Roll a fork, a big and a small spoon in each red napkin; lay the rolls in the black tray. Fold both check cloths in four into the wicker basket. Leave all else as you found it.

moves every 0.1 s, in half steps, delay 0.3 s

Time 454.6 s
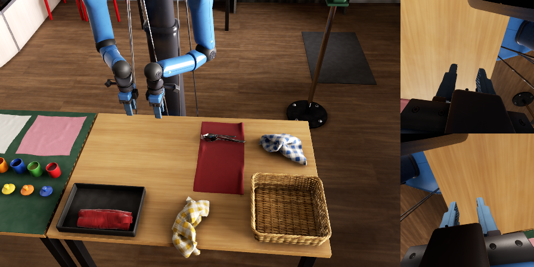C545 R416769554500600499485499401034e382724626 L450769549500600498515502599037e504724607

R501500498
hold
hold
hold
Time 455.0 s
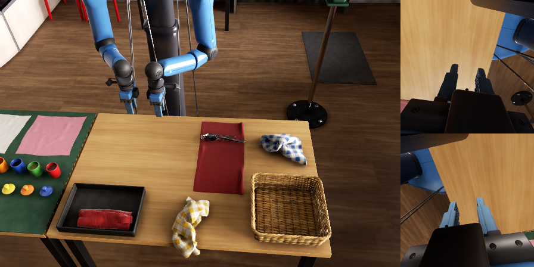C545 R417769556500600500485500401034e382724627 L450769551500600499515501599034e505724607

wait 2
B500504500
B499511501
B499519502
B499527503
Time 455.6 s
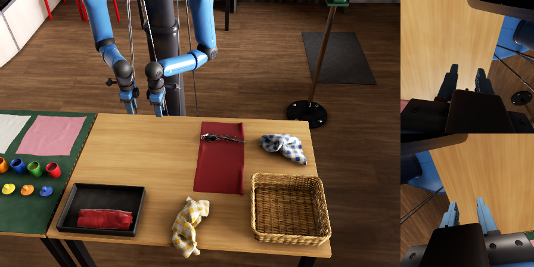C545 R417769556500600500485500401034e382724627 L450769551500600499515501599034e505724607

B499534503
B498540503
B498544504
B498548505
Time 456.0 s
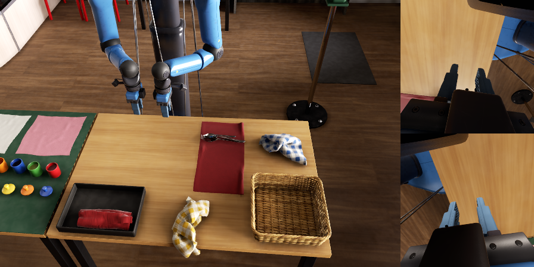C545 R429769554501600500486500401034e393724625 L462769550501600499514501599034e517724606

B498552505
B497554505
B497554505
B497554505
